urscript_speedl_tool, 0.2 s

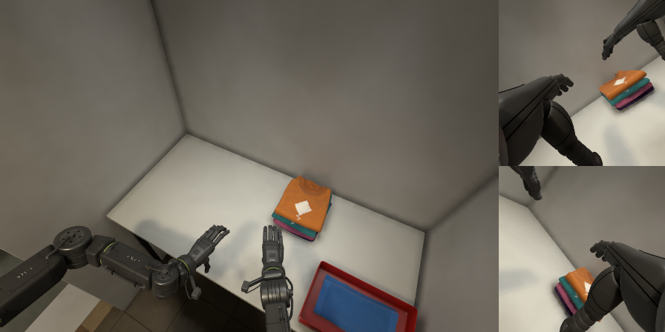R 49 846 323, 1 91 41, 3 -41 91, 81, tips 13 -31 89, 18 110 90, 3 111 90, -11 111 88, -26 104 71. L -108 846 321, 40 85 33, -45 50 -74, 81, tips 13 31 88, 18 -110 90, 3 -111 91, -11 -111 88, -26 -104 71. Base. Camera 1069, -1 78 62, 100 1 0

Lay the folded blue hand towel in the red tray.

halt
